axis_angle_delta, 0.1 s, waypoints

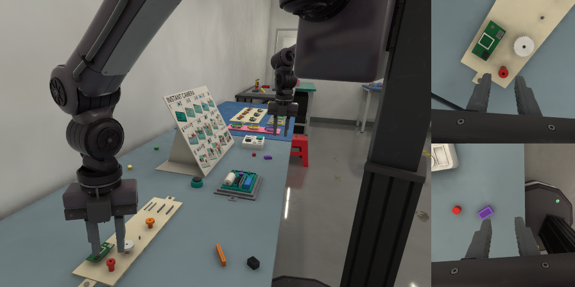R 288 -240 111, 0 0 -100, -94 -34 0, 30. L 270 531 61, 0 0 -100, -65 -76 0, 31. Base. Camera -124 741 391, 57 -76 -31, -80 -61 3

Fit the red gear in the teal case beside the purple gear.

right position: 0.0 0.0 0.0; rotation: 0.24 0.58 0.78 0.1
left position: 0.0 0.0 0.0
base: 0.0 0.0 0.0
